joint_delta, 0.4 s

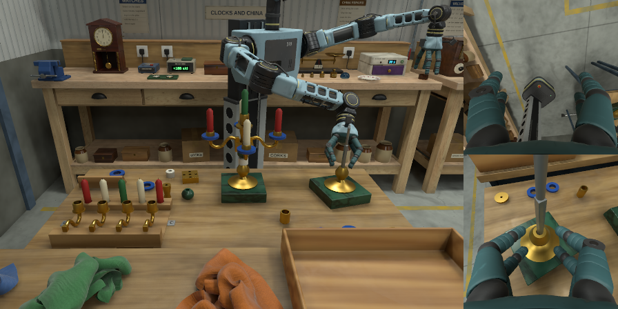R joints 79 20 -100 74 -141 93 23, 617 -204 114, 45 -59 -67, -79 -61 2, 43, tips 19 -30 131, 19 30 131, -19 30 132, -19 -29 131. L joints 120 54 -113 55 -77 101 -47, 535 474 331, 0 0 -100, 69 -73 0, 112, tips 19 66 131, 19 -66 131, -19 -66 131, -19 66 131. Torso joints 676. Base. Camera 1147 -1086 574, -71 57 -42, 62 79 1

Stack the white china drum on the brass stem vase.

R587546462698600624620501t500500499i500500500m500500500r500499500 L497504499508500494504500t500500500r500500500 T505
